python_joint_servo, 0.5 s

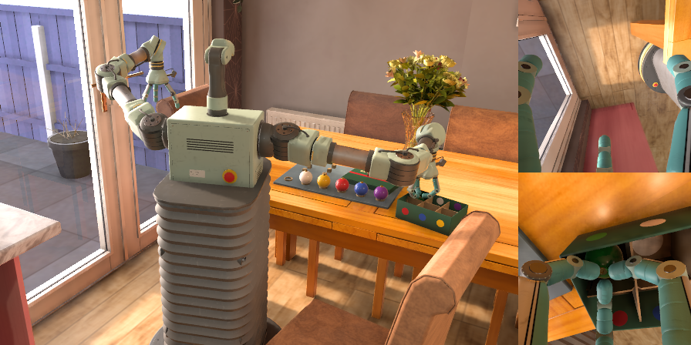R joints 113 106 -106 89 -132 114 -67, 255 -680 840, 7 2 -100, -97 -22 -7, 13, tips 0 -15 133, 12 7 133, -12 7 133. L joints 119 51 -101 76 -124 133 -113, 520 391 1043, 0 0 -100, 0 -100 0, 142, tips 0 82 147, 71 -41 147, -71 -41 147. Torso joints 258. Base. Camera -1516 -424 1619, 91 17 -38, 19 -98 1
right.servo_j([1.980, 1.842, -1.847, 1.545, -2.301, 1.989, -1.166])
right.gripper.move(0.013)
right.move_thumb(0.000, -0.015, 0.133)
right.move_index(0.012, 0.007, 0.133)
right.move_middle(-0.012, 0.007, 0.133)
left.servo_j([2.071, 0.890, -1.761, 1.333, -2.170, 2.326, -1.980])
left.gripper.move(0.142)
left.move_thumb(0.000, 0.082, 0.147)
left.move_index(0.071, -0.041, 0.147)
left.move_middle(-0.071, -0.041, 0.147)
torso.move(0.258)
base.move(0.000, 0.000, 0.000)

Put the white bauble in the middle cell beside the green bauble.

right.servo_j([1.904, 1.815, -1.648, 1.594, -2.382, 2.186, -1.217])
right.gripper.move(0.017)
right.move_thumb(0.000, -0.017, 0.133)
right.move_index(0.015, 0.009, 0.133)
right.move_middle(-0.014, 0.008, 0.133)
